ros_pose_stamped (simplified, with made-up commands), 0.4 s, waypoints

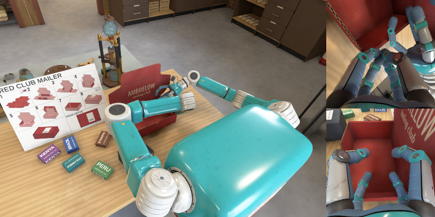R 529 -66 106, 6 92 -38, 69 -31 -65, 52, tips 0 -33 123, 33 0 123, 0 32 123, -33 0 123. L 437 -94 110, 57 -24 -79, 79 44 44, 0, tips 0 9 126, 9 0 126, 0 2 120, -9 0 124. Base. Camera -119 420 861, 55 -43 -71, -55 -83 8
right_pose: {position: {x: 0.5287, y: -0.0660, z: 0.1057}, orientation: {x: -0.777, y: -0.296, z: -0.230, w: 0.505}}
right_gripper: {position: 0.0519}
right_thumb: {thumb_x: 0.0000, thumb_y: -0.0335, thumb_z: 0.1228}
right_index: {index_x: 0.0335, index_y: 0.0000, index_z: 0.1231}
right_middle: {middle_x: 0.0000, middle_y: 0.0319, middle_z: 0.1229}
right_ring: {ring_x: -0.0326, ring_y: 0.0000, ring_z: 0.1233}
left_pose: {position: {x: 0.4368, y: -0.0938, z: 0.1097}, orientation: {x: 0.527, y: 0.785, z: 0.063, w: 0.319}}
left_gripper: {position: 0.0000}
left_thumb: {thumb_x: 0.0000, thumb_y: 0.0087, thumb_z: 0.1257}
left_index: {index_x: 0.0087, index_y: 0.0000, index_z: 0.1257}
left_middle: {middle_x: 0.0000, middle_y: 0.0020, middle_z: 0.1199}
left_ring: {ring_x: -0.0094, ring_y: 0.0000, ring_z: 0.1243}
base: {forward: 0.0000, left: 0.0000, turn_left: 0.000}

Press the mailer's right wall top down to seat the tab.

right_pose: {position: {x: 0.5217, y: -0.0676, z: 0.1456}, orientation: {x: -0.775, y: -0.296, z: -0.229, w: 0.509}}
right_gripper: {position: 0.0605}
right_thumb: {thumb_x: 0.0000, thumb_y: -0.0364, thumb_z: 0.1233}
right_index: {index_x: 0.0364, index_y: 0.0000, index_z: 0.1232}
right_middle: {middle_x: 0.0000, middle_y: 0.0399, middle_z: 0.1235}
right_ring: {ring_x: -0.0408, ring_y: 0.0000, ring_z: 0.1237}
left_pose: {position: {x: 0.4252, y: -0.0688, z: 0.1444}, orientation: {x: 0.610, y: 0.726, z: 0.059, w: 0.311}}
left_gripper: {position: 0.0137}
left_thumb: {thumb_x: 0.0000, thumb_y: 0.0124, thumb_z: 0.1229}
left_index: {index_x: 0.0125, index_y: 0.0000, index_z: 0.1231}
left_middle: {middle_x: 0.0000, middle_y: -0.0123, middle_z: 0.1232}
left_ring: {ring_x: -0.0121, ring_y: 0.0000, ring_z: 0.1227}
base: {forward: -0.0002, left: 0.0000, turn_left: 0.001}
